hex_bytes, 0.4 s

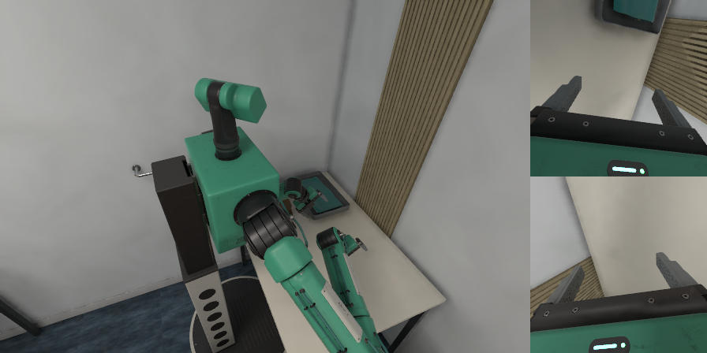R 320 877 597, 57 80 21, -75 60 -28, 110. L 221 877 875, 57 79 21, 74 -61 28, 108. Base. Camera 1080, -2 62 79, 100 2 0

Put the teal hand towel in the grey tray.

done
